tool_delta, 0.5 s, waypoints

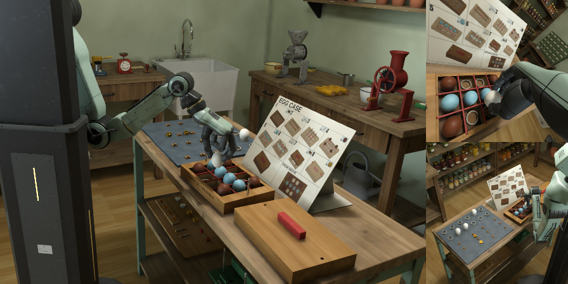R 35 539 1249, 0 100 0, 97 0 -26, 29, tips 19 32 148, 31 81 150, 7 80 150, -14 52 68. Base. Camera 674, 1 37 93, 100 -4 0

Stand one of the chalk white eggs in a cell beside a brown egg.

R465502535500499500485t501514497i500493498m500494498r500499500 B500500500
